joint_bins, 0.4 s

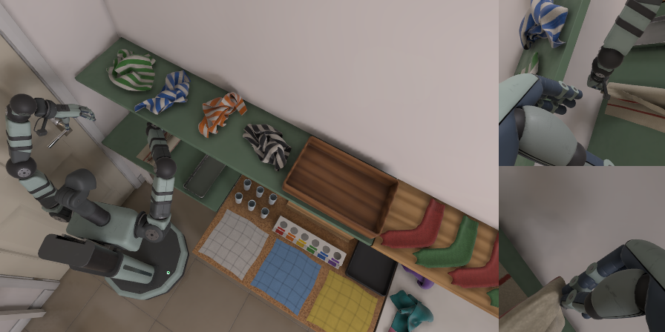R joints 139 7 39 79 44 -6 -9, 660 -117 103, 23 -2 -97, 97 -13 23, 0, tips 13 34 105, 18 41 105, 7 42 106, -10 38 102. L joints 170 13 38 43 -45 -104 22, 348 104 462, 6 5 -100, -66 76 0, 81, tips 13 10 103, 18 -89 104, 3 -90 105, -11 -90 102. Torso joints 437. Base. Camera -144 -602 1431, 42 3 -91, 19 -98 6

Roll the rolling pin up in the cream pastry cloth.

112 115 127 115 123 139 133 0 128 128 128 128 128 128 128 128 128 128 128 128 128 128 128 128 128 128 128 255 128 128 128 128 128 128 128 128 128 128 128 128 128 128 128 128
